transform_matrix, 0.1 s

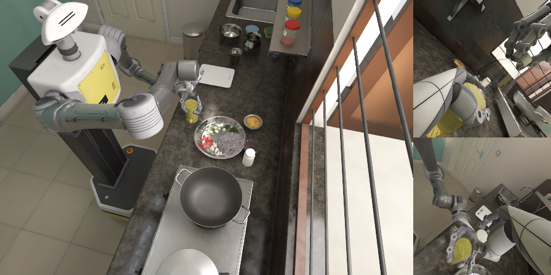R 457 176 243, 1 0 -100, -16 99 0, 17, tips 16 35 133, 30 71 136, 4 66 134, -11 46 60. L 460 146 120, 27 -96 -11, -96 -27 0, 38, tips 15 -27 132, 25 -96 138, 7 -67 135, -12 -78 131. Camera 731 -633 1094, -13 54 -83, 97 24 1
right matrix: -0.986 -0.165 0.008 0.457 -0.165 0.986 0.001 0.176 -0.008 0.000 -1.000 0.243; gripper: 0.017; thumb: 0.016 0.035 0.133; index: 0.030 0.071 0.136; middle: 0.004 0.066 0.134; ring: -0.011 0.046 0.060
left matrix: 0.030 -0.963 0.269 0.460 -0.102 -0.271 -0.957 0.146 0.994 0.001 -0.107 0.120; gripper: 0.038; thumb: 0.015 -0.027 0.132; index: 0.025 -0.096 0.138; middle: 0.007 -0.067 0.135; ring: -0.012 -0.078 0.131

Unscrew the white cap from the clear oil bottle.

right matrix: -0.975 -0.220 -0.002 0.456 -0.220 0.975 -0.002 0.176 0.002 -0.002 -1.000 0.245; gripper: 0.002; thumb: 0.021 0.081 0.106; index: 0.021 0.038 0.121; middle: 0.005 0.042 0.121
left matrix: 0.038 -0.965 0.259 0.461 -0.101 -0.261 -0.960 0.146 0.994 0.011 -0.107 0.117; gripper: 0.024; thumb: 0.014 -0.052 0.125; index: 0.024 -0.089 0.139; middle: 0.006 -0.060 0.133; ring: -0.012 -0.083 0.131
